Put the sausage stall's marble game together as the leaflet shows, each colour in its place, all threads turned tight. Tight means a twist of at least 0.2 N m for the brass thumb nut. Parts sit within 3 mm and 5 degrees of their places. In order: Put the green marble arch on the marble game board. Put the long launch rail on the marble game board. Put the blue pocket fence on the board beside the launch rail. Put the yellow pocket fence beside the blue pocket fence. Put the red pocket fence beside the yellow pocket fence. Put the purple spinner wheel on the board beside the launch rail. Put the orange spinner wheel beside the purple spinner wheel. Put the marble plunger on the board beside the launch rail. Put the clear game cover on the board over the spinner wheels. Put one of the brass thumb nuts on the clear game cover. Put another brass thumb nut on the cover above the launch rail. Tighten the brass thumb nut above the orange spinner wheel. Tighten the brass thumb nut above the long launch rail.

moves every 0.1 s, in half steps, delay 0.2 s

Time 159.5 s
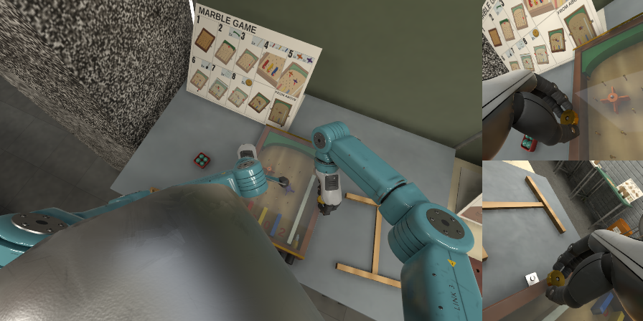C567 R562685296500600500508500400022t515527624i524565625m506564626e580613261 L507685322500600500508500400021t516472625i524435625m506436626e440649279

R500500500501602502500t501510498i499497499m500496498 L502500499500604500500t501480494i498509497m500507496e407456554
R502500499500606500500t502518496i498492498m500493496 L500500500498608501500t501479493i498510497m500508496
R502500499500608500500t503523493i498490497m500491495 L500500500497608499500t501479493m500509496
R502500499500608500500t503521493e569516427 L499500498497608499500t501480493
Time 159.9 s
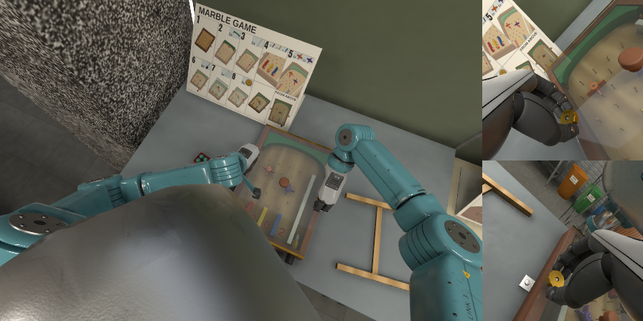C567 R562685297501600500455500411021t514526624i524564625m506562626e585615257 L507685322499600501455500411019t516470624i524436625m506437625e424644287

R502500499501604502500t504521493i499490497m499490496 L499500498497604499500i499510497
R501500497501602502500m499489496 L501500497497600499500
R501500497503598501500 L502500499497598499500e518440559
R499500498502596499500 L500500500498596501500
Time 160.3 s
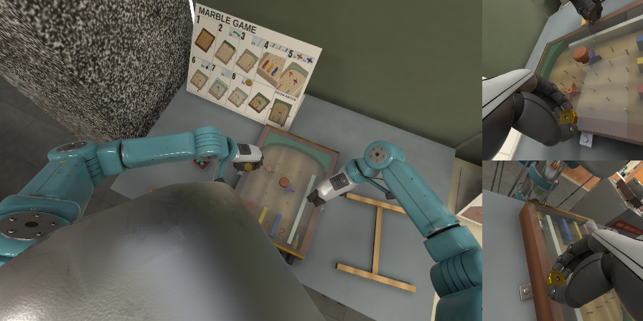C567 R562685297501600499406501467018t514529624i524563625m507562625e598618243 L507685322499600501405499468019t515469624i524436625m506436625e414630300

R499500498502596499500 L499498498500594500500
R499500496501600502500 L499498498500600500500
R496500495501602502500e502540418 L501498497498606501500
R497500497503602501500e472568419 L501498497498606501500
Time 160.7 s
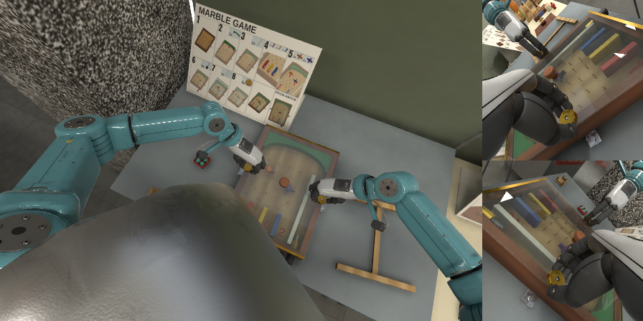C567 R562685297501600499411502545018t514529624i525563625m506562625e607620226 L507685323499600501410499544018t515469624i524436625m506436625e420621310

R497500497502604499500 L499498498500604500500
R497500497502606499500 L499498496500606500500
R497500497502608499500 L499500496501608502500e608474504
R497500497502608499500 L499500498501608502500
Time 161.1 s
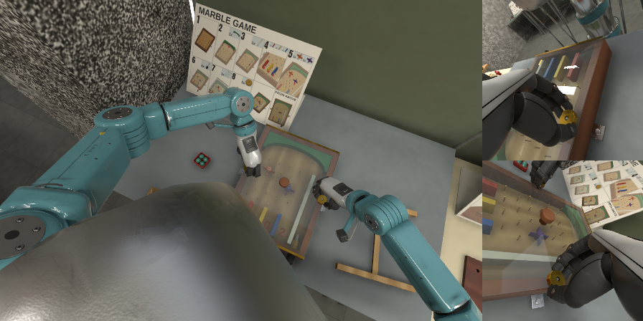C567 R562685297500600499465501594018t514529624i524563625m506562625e604630211 L507685323500600500465500594019t514470624i524436625m506436625e440619315

R496500500501608497500 L499498498501608502500t504479494i498508498
R496500500501608497500 L499498498501608502500
R496498500501606497500 L499498498503606501500e555480488
R496498500501592497500 L497498499503592501500
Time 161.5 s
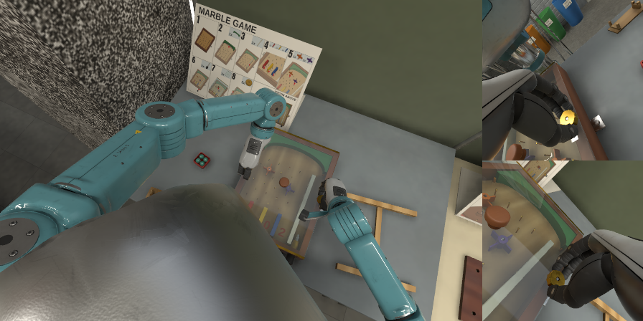C567 R562685297500600499541501591018t514529624i524563625m506562625e588644208 L507685322500600500541500591019t515471624i524437625m506437625e461614314

R496498500499572498500e436512541 L497498499501572502500
R496498500499540498500 L497500499501540502500
R496498501499514498500
L498498501502502499500
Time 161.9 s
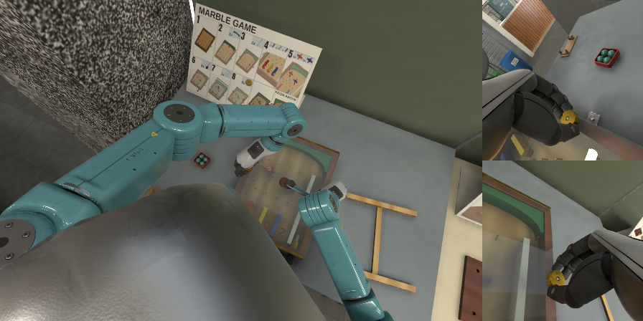C567 R562685296500600500585500552018t514529624i524563625m506562625e569651216 L507685322500600500585500552019t516471625i523437625m506438625e470611311

Rt505521494i498490497 Lt501478492i499509497m499507497
hold
R498498501500498500500t503511498i499495499m500494498 Lt500489497i499504499m500504499
R498498501500494500500t499500500i500499500m500499500 L497500499502494499500t500501500i499500500m501500500
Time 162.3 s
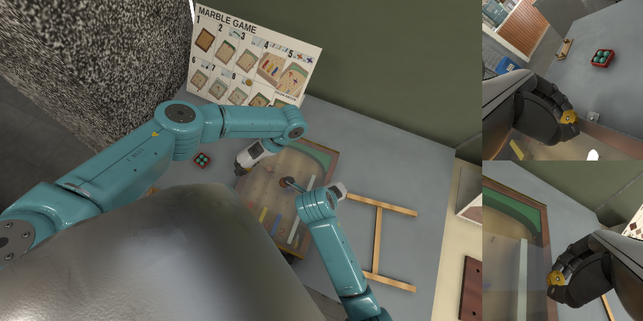C567 R562685296500600500587500549018t514529624i524563625m506562625e568651217 L507685322500600500587500550019t517471625i524437625m506438625e470611311

R500500500500474500500t500499500i500501500m500501500 L497500499502474499500t500501500i500499500m501499500
R498500501500444500500t500499500i500502500m500502500 L498500501500446500500t500501500i500498500m500498500
R500500500500420500500t500499499m500502499 L498500501500420500500t501501500i500497500m500498500
R500500500500406500500t499498499i500503499m500503499e599464463 L500502500500404500500t501502500i500497500m500497500
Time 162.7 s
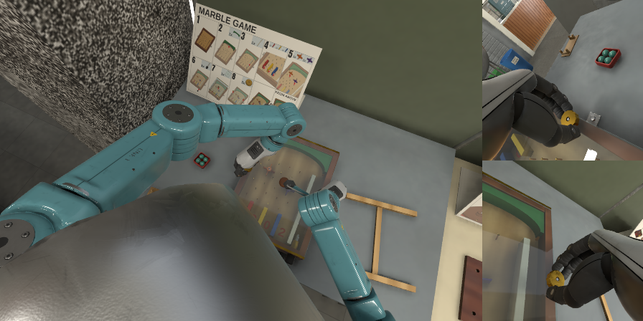C567 R562685297500600500580500560021t514527625i525564626m506563626e570651216 L507685322500600500580500561023t516474625i524436625m506437625e469611311

R498500501500398500500t499496499i500503499m500504499 L498502501502398499500t501503500i500497500m500497500e434514518
R500498500501396502500t500498500i500503500m500503500 L500502500502396499500
R502498499499396503500m500503500 L500500500500396500500t500501500m500498500
R502500499499396503500 L500500500499396498500t499499500e398518506
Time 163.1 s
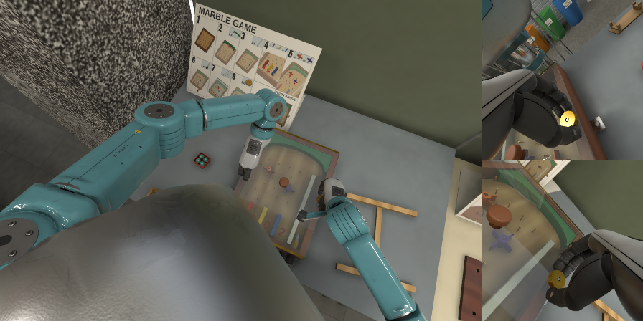C567 R562685297501600500523500597027t514524624i525567625m506567625e588644209 L507685322499600501523499597028t517476625i524432625m506433625e461614314

R502500499501396502500i499500500 L499500503501396497500m500499500
R503498501501398502500t501501500 L499500503501398497500m500499500
R503498503499400503500 L500500500499400498500
R503498503498402501500 L500500500501400497500
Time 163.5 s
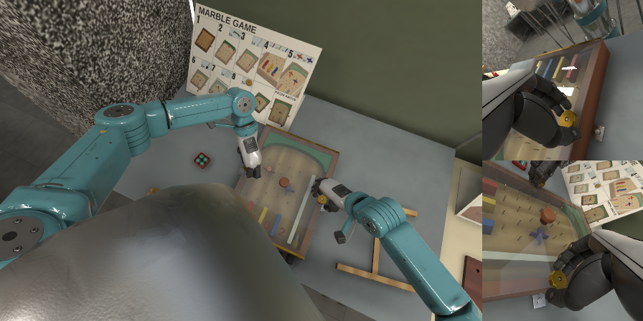C567 R562685296501600500458501591029t514524624i524569625m506569625e605630211 L507685322499600501458499591029t516476625i524431626m506432625e440618315

R501498502500402500500 L500500500501400497500
R498498501499402503500 L501500497501404497500e431514470
R498500501498402501500 L500498496501406497500e446530458
R498500501498404501500 L501498497501406497500
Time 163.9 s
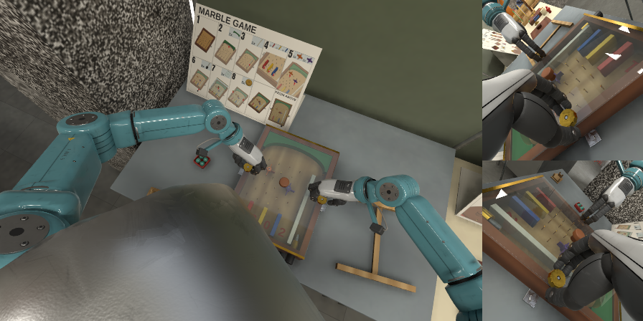C567 R562685296501600500406501533029t515525624i524569625m506569625e607623223 L507685322498600500405498532029t516476625i524431626m506431625e422620311

R498500501500404500500 L502498499501404497500
R500500500499400498500 L504500499501402497500
R500500500499398498500 L502498499504398499500
R500498500499396496500 L501498502504396499500
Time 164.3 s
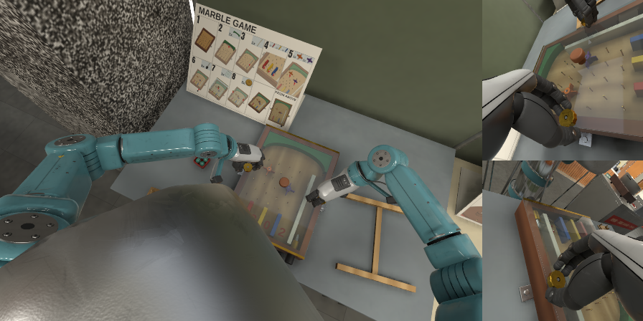C567 R562685297499600501404500473029t515525624i524569625m506569625e599621240 L507685322499600499404499473029t516476625i524431626m506431625e414627303

R500500500499394496500 L503498501502394499500
R500500500499394496500 L502500499503394501500
R501500502499396498500e458476541 L501500497503396501500
R502500499499410498500e473472531 L501498497503410501500
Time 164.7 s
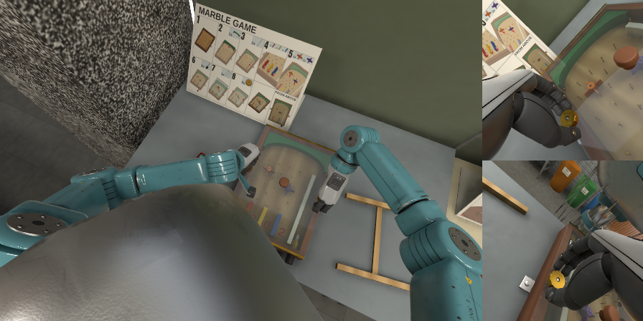C567 R562685296499600501448500415029t515525624i524569625m506569625e587617255 L507685322500600499448499415029t516476625i524431626m506431625e421641290

R502498499499430498500 L501498497501430502500
R500498500499458498500 L502498499501458502500
hold
hold
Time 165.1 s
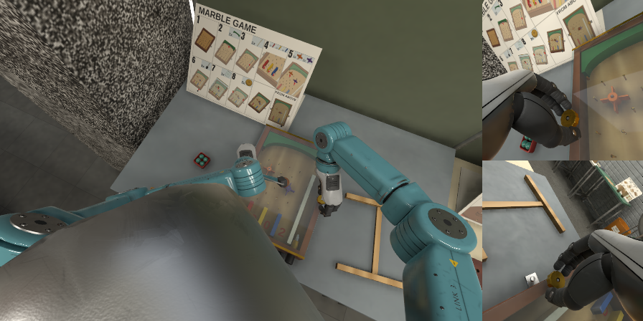C567 R562685296500600500514500401029t515525624i524569625m506569625e581612261 L507685322501600500514500401029t516476625i524431626m506431625e438648281

hold
R500502500500504500500t500501500i500498500m500498500 L499500498501504502500t499496499i500503500m500502500
R500502500500510500500t500504500i500495500m500496500 L499500498500510500500t499493499i500505500m500505500
R498500501500526500500m500496500 L500500500500526500500i500505500
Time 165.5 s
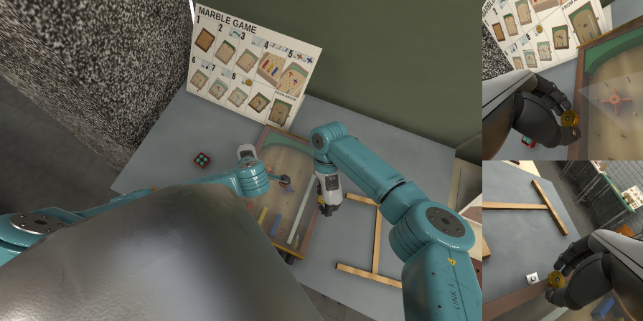C567 R562685297500600500517500401029t515525624i524569625m506569625e580612262 L507685322500600500517500401029t516476625i524431626m506431625e441649280

R500500500500546500500i500495500m500496500 L500500500500546500500i500501500m500505500
R500500500500572500500t500498500i500499500m500496500 L498500501500572500500t501500500i500502500m500501500e426478536
R500500500500594500500m500496500 L500500500500594500500t501492498i499505499m500503499
R500500500500604500500t501501500i500498500m501500500e552512461 L500500500498606501500t501484495i499510497m500506497
